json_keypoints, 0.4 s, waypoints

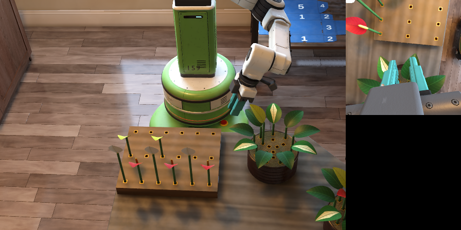R 776 212 1056, 11 -35 -93, -96 -27 -1, 24. Base. Camera 2089 247 2351, -70 -13 -71, -11 99 -8
{"arm": {"points": [763.7, 253.9, 1167.9, 797.4, 217.4, 1056.5, 755.5, 205.7, 1056.1]}, "base": [0.0, 0.0, 0.000]}

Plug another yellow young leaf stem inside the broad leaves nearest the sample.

{"arm": {"points": [734.7, 127.1, 1146.3, 781.2, 109.1, 1035.0, 748.7, 80.2, 1034.6]}, "base": [-0.1, 0.1, 0.000]}
